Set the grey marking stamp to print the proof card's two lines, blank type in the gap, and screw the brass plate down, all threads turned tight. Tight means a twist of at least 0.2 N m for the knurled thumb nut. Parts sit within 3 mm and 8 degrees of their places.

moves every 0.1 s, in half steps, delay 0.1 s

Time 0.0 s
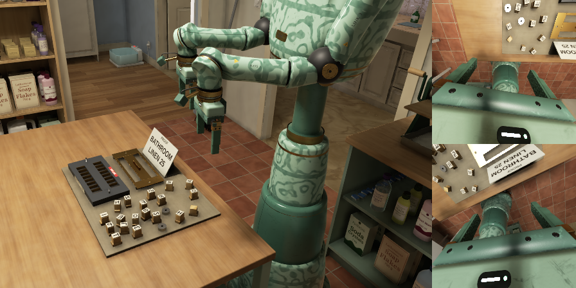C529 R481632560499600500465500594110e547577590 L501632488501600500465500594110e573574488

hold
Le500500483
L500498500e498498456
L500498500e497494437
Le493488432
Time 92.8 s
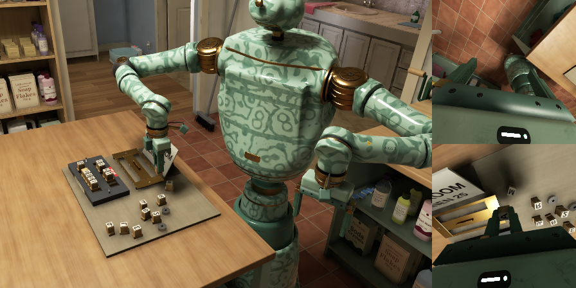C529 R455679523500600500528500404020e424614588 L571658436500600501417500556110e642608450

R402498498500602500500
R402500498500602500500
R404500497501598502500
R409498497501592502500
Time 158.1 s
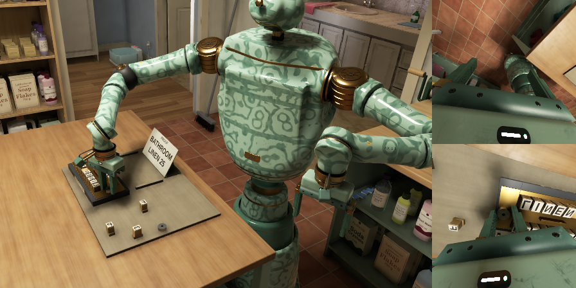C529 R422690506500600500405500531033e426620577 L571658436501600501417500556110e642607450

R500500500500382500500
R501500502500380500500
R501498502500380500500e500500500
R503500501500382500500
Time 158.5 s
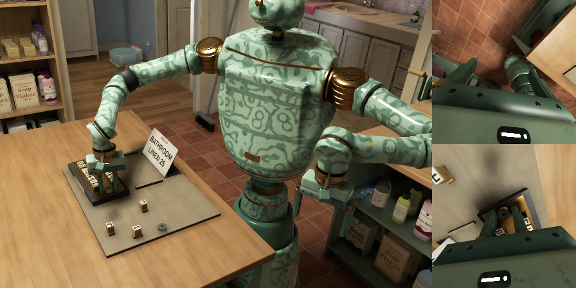C529 R422690506500600500415500447033e427621577 L571658436501600501417500556110e642607450

R500500500500380500500
R500500500500380500500
R500498500500380500500
R502498499500382500500
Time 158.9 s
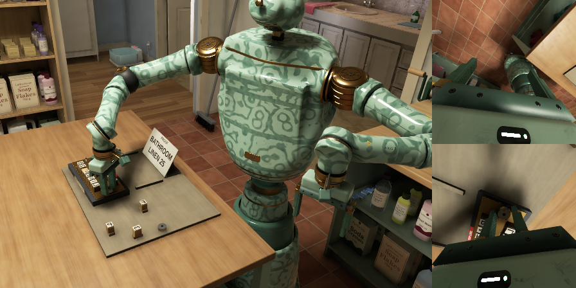C529 R422690506500600500488500401033e427623577 L571658436501600501417500556110e642607450

R502500499499382498500
R501500502499382498500
R499498503498380501500
R501500502498380501500
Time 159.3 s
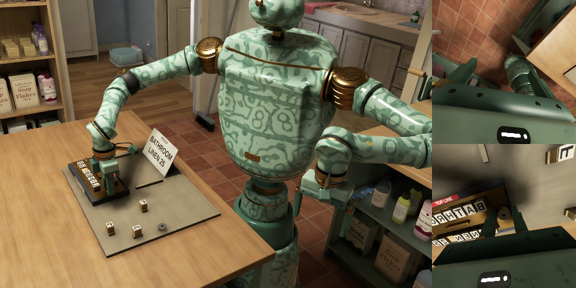C529 R422690506500600500569500428033e428625577 L571658436501600501417500556110e642607450

R500500500500382500500
R500498500500380500500
R501500502500388500480
R501500502500430500500
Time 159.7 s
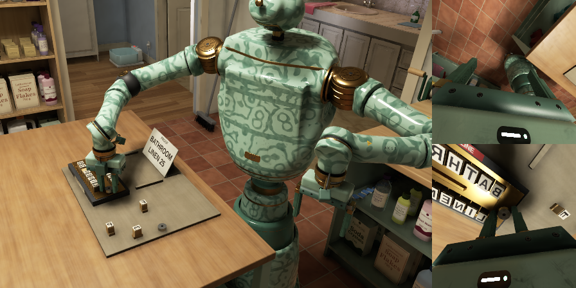C529 R422690506500600500600500507033e428627578 L571658436501600501417500556110e642607450

R500498500500474500500
hold
R502498499500508500500
R502498499500550500500
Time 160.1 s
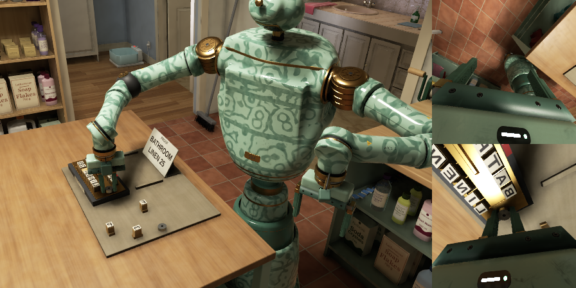C529 R422690506500600500596500528025e428627577 L571658436501600501417500556110e642607450

R500498500500594500500
R500498500500616500500e496486500
R500498500500620500500
R500498500500620500500
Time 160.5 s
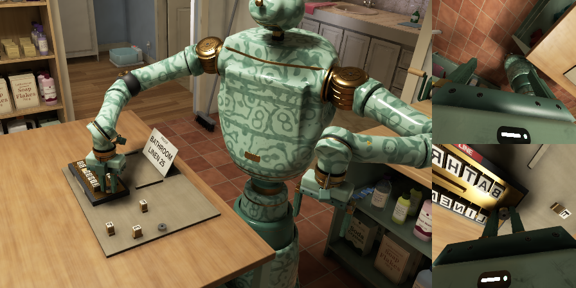C529 R422690506500600500592500461025e428625577 L571658436501600501417500556110e642607450

R500498500500620500500
R500498500501620502500
R498498501501620502500
R498498501500620500500
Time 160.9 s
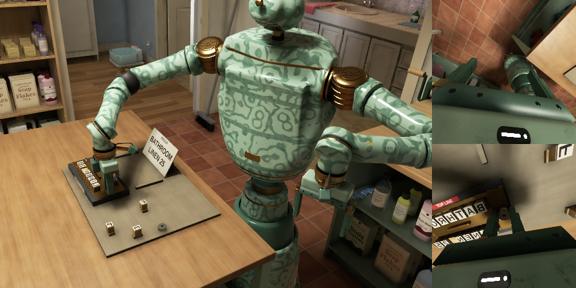C529 R423690506500600500528500404025e427623577 L571658436501600501417500556110e642607450

R498498501500620500500
R498498501503618501500
R499498503503620501500
R499498503500618500500
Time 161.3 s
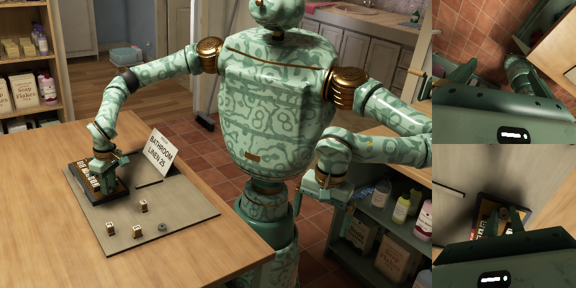C529 R422690506500600500444500417025e427622577 L571658436501600501417500556110e642607450

R499498503500620500500
R499498503502620499500
R499498503502620499500e496486495
R500498504503620501500
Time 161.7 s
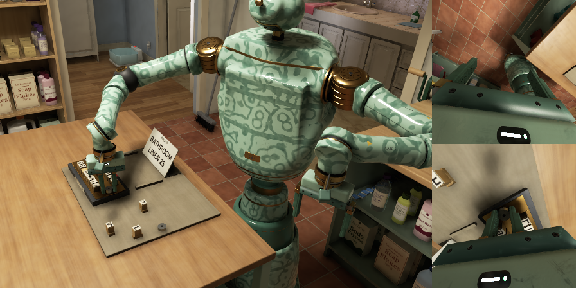C529 R422690506500600500400500492025e426620576 L571658436501600501417500556110e642607450

R500498504502620499500
R501498504500620500500
R501498504501620502500
R501498504502620499500
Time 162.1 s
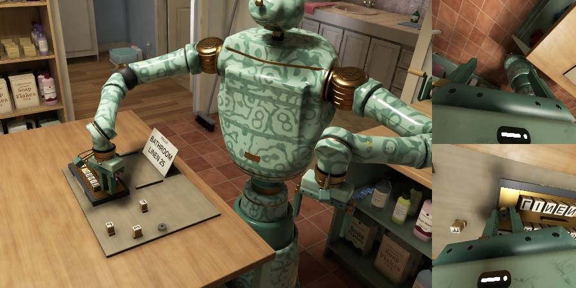C529 R422690506500600500423500564025e426619576 L571658436501600501417500556110e642607450

R501498504502620499500
R501498502500618500500
R501498502500620500500
R501498502502620499500
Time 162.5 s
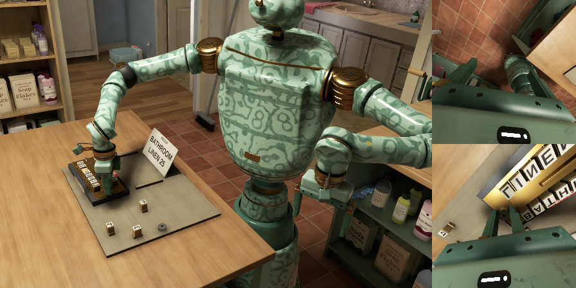C529 R422690506500600499512501599025e425617576 L571658436501600501417500556110e642607450

R501498502502612499500
R501498502500570500500
R501498502500526500500
hold
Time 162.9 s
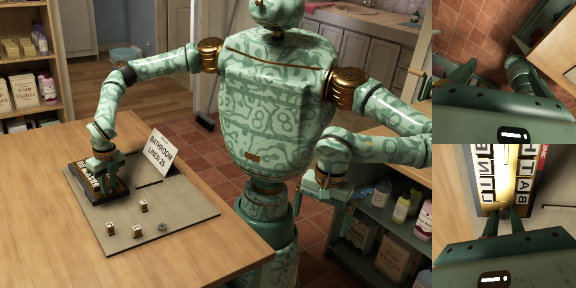C529 R422690506500600499569500573025e425616576 L571658436501600501417500556110e642607450

hold
R502498499500500500510
R502498499500500500507
hold
